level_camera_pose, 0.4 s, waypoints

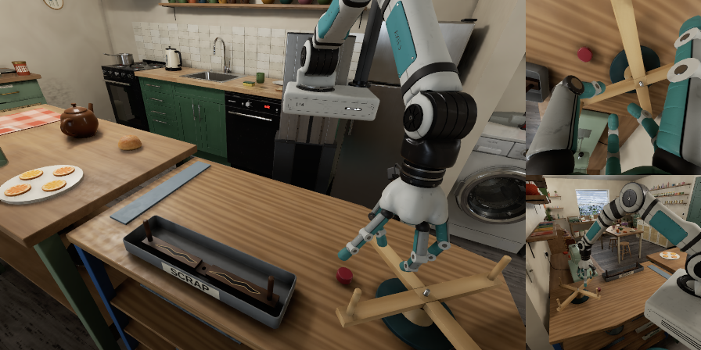R 273 351 318, 5 99 -12, 48 -13 -87, 49, tips 0 -33 146, 113 -37 129, 19 26 146, -19 26 146, -109 -35 133. Camera 510, 2 52 85, 100 -4 0
R568588330505599488548487413049t500500500i500500500m500500500r500500500l500500500

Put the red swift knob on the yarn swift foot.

R557589345502597475569481430049l495498495
